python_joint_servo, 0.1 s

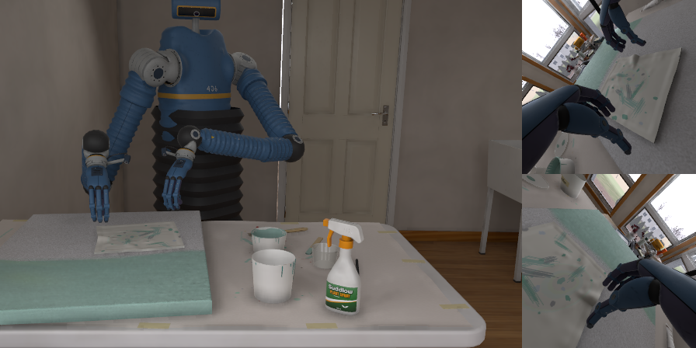R joints -19 16 46 129 27 -86 4, 342 -652 117, 0 0 -100, 87 -49 0, 61, tips 15 3 144, 23 79 142, 6 80 142, -10 80 138. L joints 52 -6 -87 100 29 -74 43, 391 -413 121, -1 0 -100, -51 86 1, 62, tips 15 -3 143, 23 -79 142, 6 -80 142, -10 -80 137. Torso joints 473. Camera 1716 -1379 567, -68 71 -21, 72 69 2
right.servo_j([-0.338, 0.286, 0.796, 2.256, 0.477, -1.493, 0.070])
right.gripper.move(0.061)
right.move_thumb(0.015, 0.003, 0.144)
right.move_index(0.023, 0.079, 0.142)
right.move_middle(0.006, 0.080, 0.142)
right.move_ring(-0.010, 0.080, 0.138)
left.servo_j([0.911, -0.112, -1.525, 1.739, 0.504, -1.295, 0.753])
left.gripper.move(0.062)
left.move_thumb(0.015, -0.003, 0.143)
left.move_index(0.023, -0.079, 0.142)
left.move_middle(0.006, -0.080, 0.142)
left.move_ring(-0.010, -0.080, 0.137)
torso.move(0.473)

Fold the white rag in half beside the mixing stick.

right.move_index(0.023, 0.080, 0.142)
left.servo_j([0.895, -0.164, -1.515, 1.675, 0.415, -1.359, 0.884])
left.move_index(0.023, -0.080, 0.142)
left.move_ring(-0.010, -0.081, 0.138)
